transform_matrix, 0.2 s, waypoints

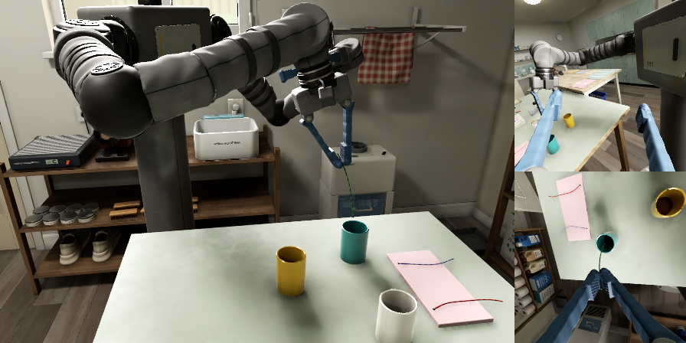R 564 -124 1010, 27 17 -95, -77 -55 -32, 0. L 374 164 1142, -25 -96 -7, -90 26 -36, 124. Camera 735 -825 1279, -42 82 -38, 89 45 -2
right matrix: 0.577 -0.769 0.274 0.564 -0.817 -0.552 0.168 -0.124 0.022 -0.321 -0.947 1.010; gripper: 0.000
left matrix: -0.363 -0.896 -0.255 0.374 0.030 0.262 -0.965 0.164 0.931 -0.358 -0.068 1.142; gripper: 0.124

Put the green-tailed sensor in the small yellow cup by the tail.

right matrix: 0.576 -0.767 0.283 0.564 -0.817 -0.553 0.165 -0.124 0.030 -0.326 -0.945 1.009
